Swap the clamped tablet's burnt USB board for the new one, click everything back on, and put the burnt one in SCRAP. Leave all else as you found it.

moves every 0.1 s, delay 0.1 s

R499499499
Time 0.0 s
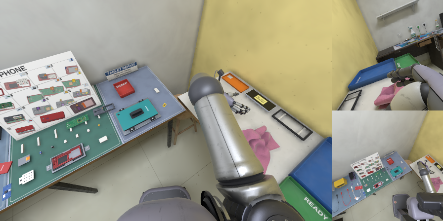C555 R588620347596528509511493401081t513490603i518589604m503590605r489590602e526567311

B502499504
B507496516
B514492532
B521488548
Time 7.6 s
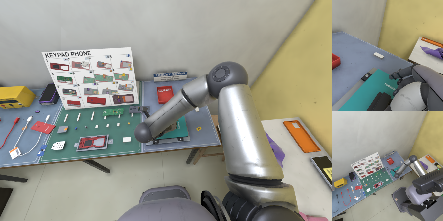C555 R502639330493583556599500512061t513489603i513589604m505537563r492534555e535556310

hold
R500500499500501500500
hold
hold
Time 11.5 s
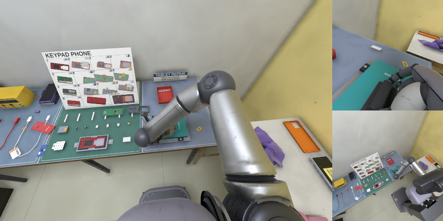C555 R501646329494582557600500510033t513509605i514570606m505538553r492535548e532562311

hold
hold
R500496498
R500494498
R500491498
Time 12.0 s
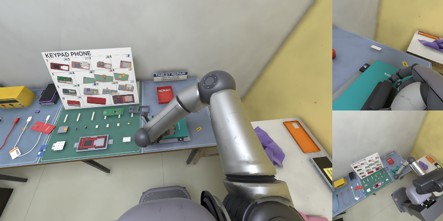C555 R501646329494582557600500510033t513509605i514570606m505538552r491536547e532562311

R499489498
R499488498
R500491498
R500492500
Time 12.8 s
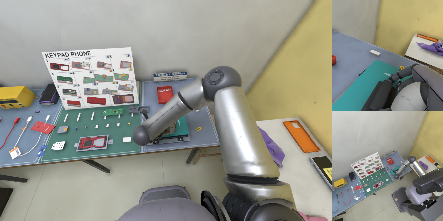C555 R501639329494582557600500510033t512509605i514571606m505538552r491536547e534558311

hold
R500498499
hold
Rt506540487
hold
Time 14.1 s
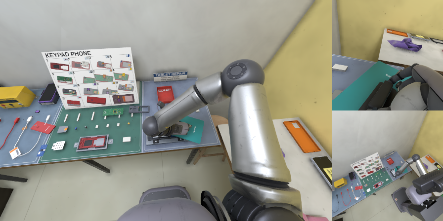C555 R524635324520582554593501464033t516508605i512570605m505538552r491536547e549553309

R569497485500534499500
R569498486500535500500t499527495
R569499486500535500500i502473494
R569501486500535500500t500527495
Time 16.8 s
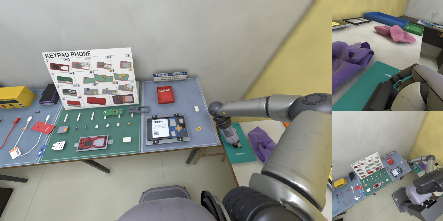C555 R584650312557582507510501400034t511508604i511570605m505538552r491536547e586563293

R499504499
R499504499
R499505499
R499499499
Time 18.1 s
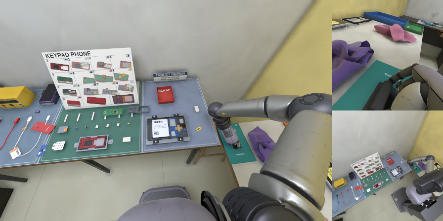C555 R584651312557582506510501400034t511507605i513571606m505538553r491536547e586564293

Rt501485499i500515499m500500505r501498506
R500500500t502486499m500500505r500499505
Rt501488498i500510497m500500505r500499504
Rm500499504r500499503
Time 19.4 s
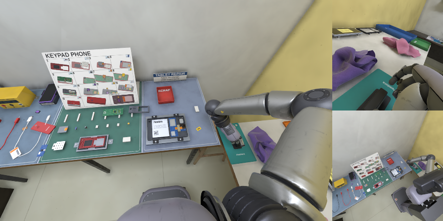C555 R580643313552585506535485408030t513510592i513568592m505536563r492534556e582559295

R470490507480466506500i500499500
R469492507481465506500t500501500
R468493507482465506500
R468494507483464506500
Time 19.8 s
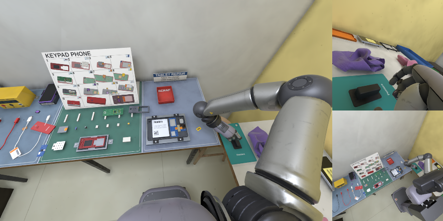C555 R570640315544590505569470434029t513511591i513568592m505536563r492534556e573554300

R467495507484464506500
R467496508485464506500
R466497508485464506500
R466498508486463506500
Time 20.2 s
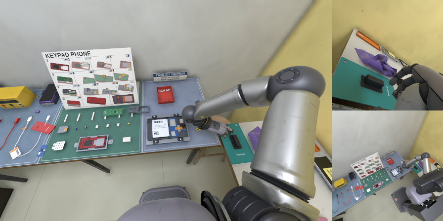C555 R561639317536593505589467469028t513511591i513567592m505536563r492534556e568552302

R466498508487463507500
R466499508488462507500
R466500507489462507500
R466501507490462507500
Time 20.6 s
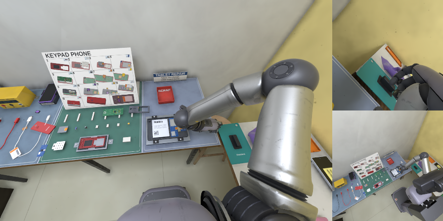C555 R548639321526596503594474520028t513511591i513567592m505536563r492534556e562548303

R466501507491462507500e499492497
R466502508492462507500e502494497
R467502508492461507500
R468503508493461508500
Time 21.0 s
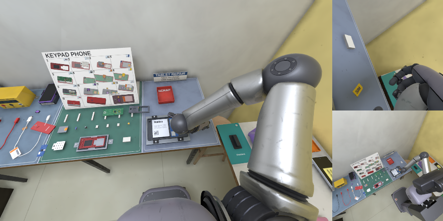C555 R537639323517599502578485561028t513511591i513567592m505536563r492534556e562545303

R468505507494461508500
R469506507495461508500
R470507507496461508500
R472510506497461508500
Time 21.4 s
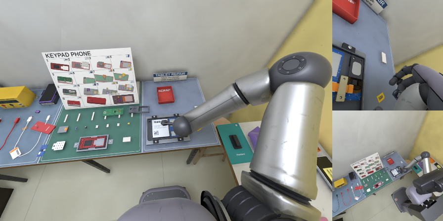C555 R526641326508600501544496590028t513511591i513567592m505536563r492534556e564544301

R475512506498461508500
R480515504499464508500
R487517503500469507500e520516497
R493515501500478505500
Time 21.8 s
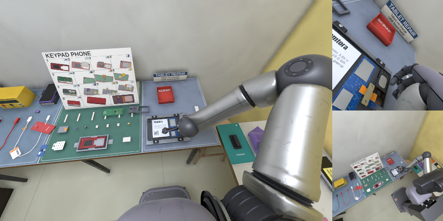C555 R518646328499600500502500600028t513511591i513567592m505536563r492534556e569546300

hold
hold
hold
hold
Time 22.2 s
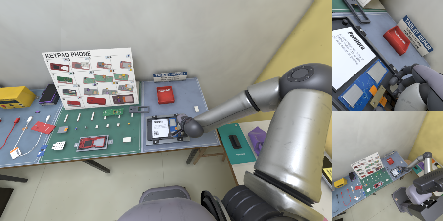C555 R517649328495600499487500599028t513511591i513567592m505536563r492534556e571549299

hold
R498503499
R496506499501499500500
R496509499
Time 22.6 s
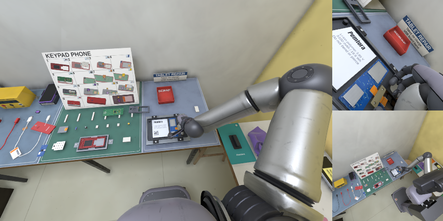C555 R516650328495600499487500599028t513511591i513567592m505536563r492534556e571550300

R497509499
R498508499500500500500
R499506499
hold
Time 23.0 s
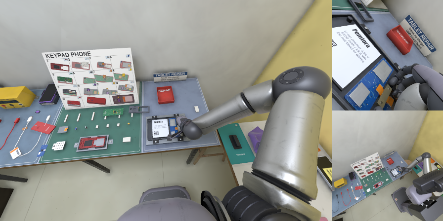C555 R516653328495600500487500599028t513511591i513567592m505536563r492534556e570552301

hold
hold
Rt501505500i501495500
hold
Ri501495500
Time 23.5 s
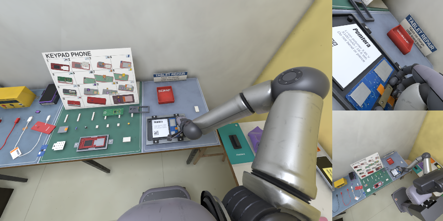C555 R516653328495600500487500599025t513513591i513565592m505536563r492534556e570552302

R499501500t500503500i500495500
Rt500504499i501494498m500500499
Rt501519494i503481491m500500498r500500498
Rt504531486i506472482m500500497
Rt505534483i507470479m500500497r500500497
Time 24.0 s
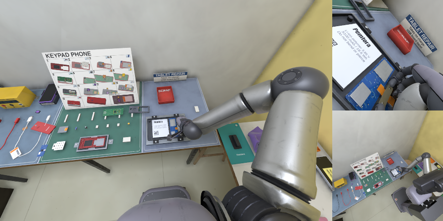C555 R516653328495600499487500599021t513516591i514562591m505536561r492534554e570552302

Rt505535481i508469477m500500497
Rt505535480m500500497r500500498
Ri508467476r500500498
Rm500500497r500500498
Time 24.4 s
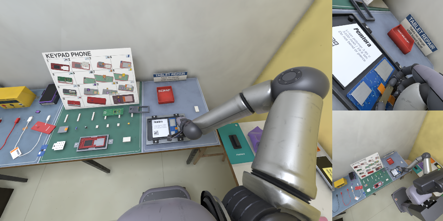C555 R516653328495600499487500599019t513518591i514564591m505536557r492534551e570552302

hold
Rm500500498r500500498
hold
R499500502m500501498r500501498
R499498502
R499497502
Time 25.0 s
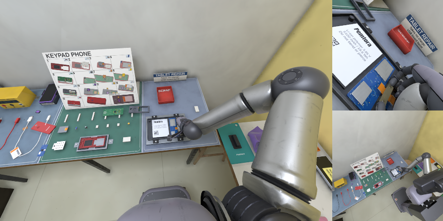C555 R516653328495600499486500599020t513519591i514564591m505537553r492534548e570552302

R499495502
R499494502r500501499
R499494501
R499494501
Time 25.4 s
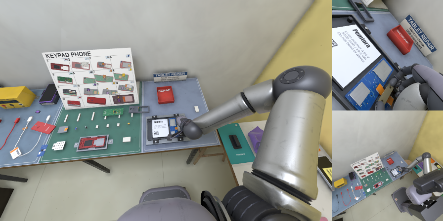C555 R516652328495600499487500599020t514518592i514563591m505537553r492535547e570551301

R498493501
R499492500
R499491499
R500492499
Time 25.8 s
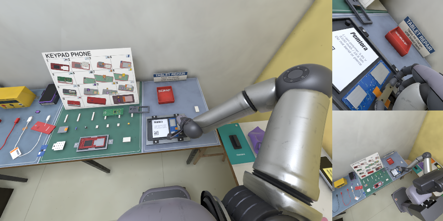C555 R516649328495600500487500599019t515519592i514564590m505537553r492536547e571549300

hold
hold
hold
R507494504499504500500t502531480i507467480r500501500
R516490510499508500500t501528483i506469483m500501499r500501499
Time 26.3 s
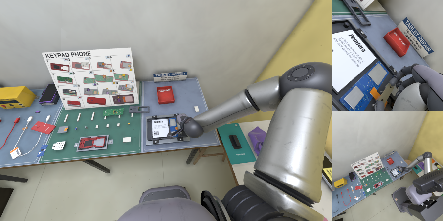C555 R516648328495600500487500599019t515519592i514564591m505537553r492536547e571548299

R531491520498513500500t500524486i505472487
R541498526497515501500t501520489i504476490e518497486
R546511529497517501500t501515492i502479493e518507491
R542522526497517501500t501513494i502483494e514516498
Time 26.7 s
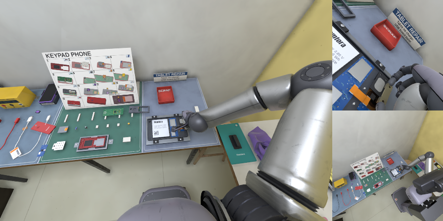C555 R526646335494600498501502600020t513518591i514563592m505538552r492537546e576546295

R529528517498513500500t501512495i503484495
R515527509498508500500t500511495i502485495
R504519503499504500500t501511495i502486495
Rt501511496i502487496
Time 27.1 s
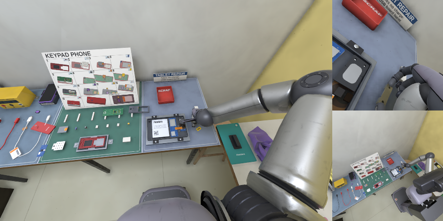C555 R536655340493600495515506599021t513517591i514562592m505538552r492537546e577552297

Rt501510496
hold
Ri501488497m500500501
hold
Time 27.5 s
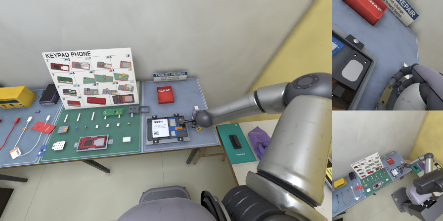C555 R536656341493600496516505599021t513516591i515562592m505538552r492537546e577553298

Rt500505499i500494499
R499500499t500501500i501500500m500500499
R499499499t500498500i501501500m500500499
Rt500497500i500503500
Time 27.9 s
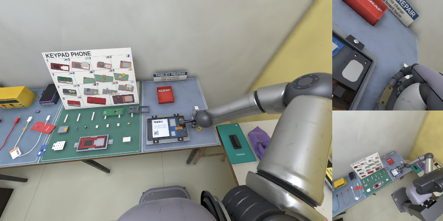C555 R536656341493600496516505599022t513516591i514562591m505538552r492537546e577553297

R499496499t499496499i499504500
R499493499t499495500i499506500m500499503r500499502
R497487498500506499500t500497500i499505500m500499505r500498505
R495482496501516499500i499502500r500498506
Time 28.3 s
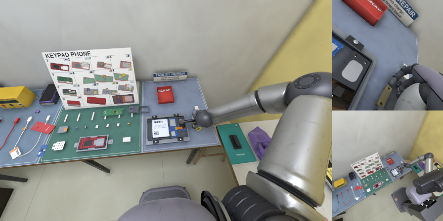C555 R536655340493600495516506599029t512511591i514568592m505538554r492536547e577551297

R489479493501527499500m500500505r500498505
R484480489501534499500m500500505r500499504
R479484486501538498500r500500503
R475488484501540498500m500499503e465503519
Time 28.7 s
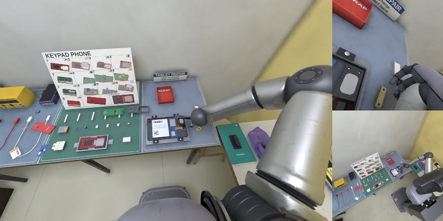C555 R532649338493600499544504589030t512510591i513569591m505537560r492533554e570548300

R473492483501540498500
R472495482501540498500m500500501
R473498482501540498500
R473500482501540499500
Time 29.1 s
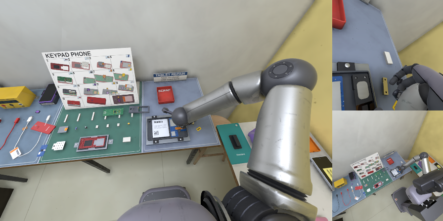C555 R524646333495600503580502560030t512510591i513569591m505537562r492534555e558550306

R476504484501538499500
R481509487501533499500
R487510491500524499500
hold
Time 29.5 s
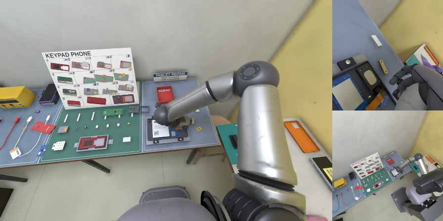C555 R517648328498600505598500522030t512510591i513569591m505537562r492534555e548556310

R497503498500505500500
hold
hold
R500499500500500500500
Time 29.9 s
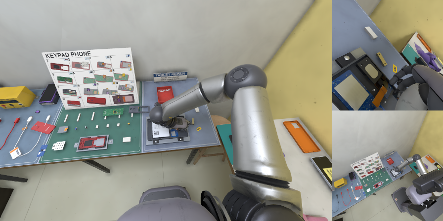C555 R516649328499600505599500514030t512510591i513569591m505537562r492534555e547557310

Rt500502500i500497500
R500501501i500498500
R500504501t501506499i501495499m500500498r500500499
R500506501t501501500i500499500m500499500r500500501
R500506500m500500501r500500501
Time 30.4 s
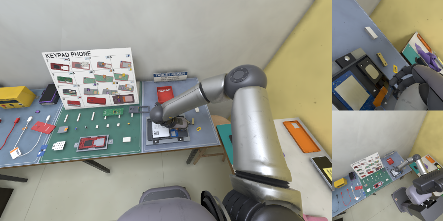C555 R516650328499600505599500514025t513514590i513565591m505537561r492534555e547558310

R499505499t500499500m500500501
R499504499
R499503499
hold
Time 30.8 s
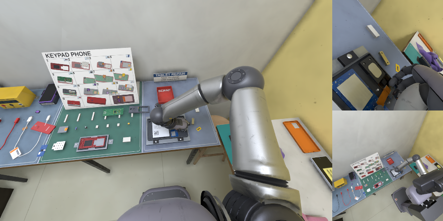C555 R516652328499600505599500514026t513513590i513566591m505537562r492534556e546559311

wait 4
R500500499
hold
hold
Rt501504500i501495500
hold
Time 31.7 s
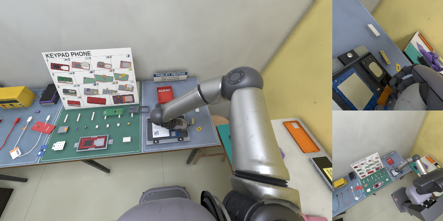C555 R516652328499600505599500514025t513513590i513565591m505537562r492534556e546559311

Ri500495500
Rt499498500i500495500
Rt499500500i500498500
Rt500502500i501497499m500500498r500500498
Rt501504500i501496499
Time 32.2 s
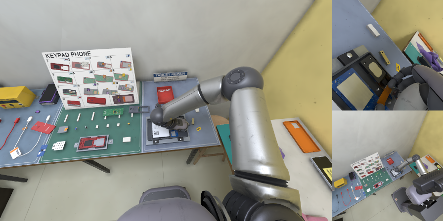C555 R516652328499600505599500514020t513515590i514560591m505537562r492534555e546559311

R499499500i501495499m500500498r500500498
R499499500t500504499m500500498r500500498
R499498500
Ri500494498
hold
Rt500505498i501493497m500500499r500500499
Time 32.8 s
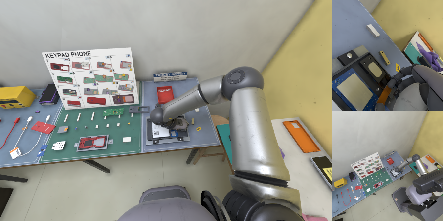C555 R516652328499600505599500514020t513516591i514560592m505537558r492534552e547559311

hold
Rt500507498i501492497m500500498r500501499
hold
Rt501508497i502490496r500501499
hold
Rt501510497i502488496m500500499r500500499
hold
Rt501512496i502487495m500501499r500500499
hold
Rt501513495i502486494m500500499r500500498
hold
R499498499t501514495i503485493m500500498r500501499
R499497499t501515495i503484493
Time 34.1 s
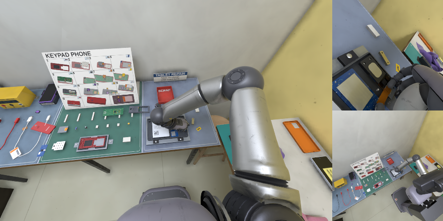C555 R516652328499600505599500514020t514516591i514560592m505537554r492536548e547559310

R499496499
R499495500t501517494i503483492r500500499
R499494500
R499493500
R499493499
